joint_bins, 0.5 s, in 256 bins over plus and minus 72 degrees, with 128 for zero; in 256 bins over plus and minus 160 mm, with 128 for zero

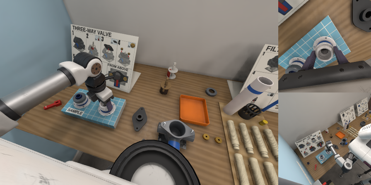R joints -117 107 81 133 71 85 -172, 472 253 894, 0 0 -100, -41 -91 0, 56. Torso joints 547. Base. Camera 243 21 1333, 60 18 -78, 28 -96 0

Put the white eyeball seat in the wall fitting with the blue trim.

128 129 129 128 128 126 128 110 128 128 128 128
